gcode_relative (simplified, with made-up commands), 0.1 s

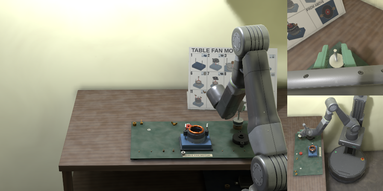R 262 -542 972, -28 -78 -56, -94 34 0, 26. Camera 20 1298 1965, 31 -83 -46, -94 -35 0

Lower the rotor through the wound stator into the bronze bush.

G91 G1 X-0.4 Y-0.3 Z-9.0
